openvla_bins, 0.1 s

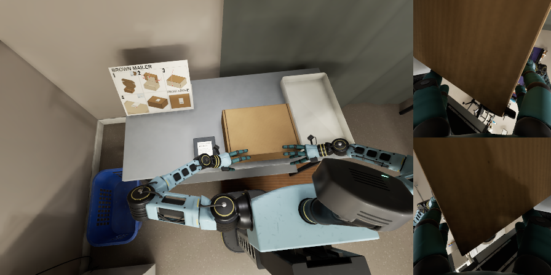R 422 93 983, -82 22 52, 56 45 69, 112, tips 18 -69 131, 19 66 131, -19 66 131, -19 -66 131. L 164 119 981, 84 4 54, 47 -56 -68, 112, tips 19 68 130, 19 -67 131, -19 -66 131, -19 66 131. Base. Camera 1060, -3 -37 -93

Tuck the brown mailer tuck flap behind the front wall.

138 124 116 126 128 130 255 128 128 128 128 129 128 128 128 128 128 128 128 118 126 116 126 128 126 255 128 128 128 128 128 128 128 128 128 128 128 128 128 128 128
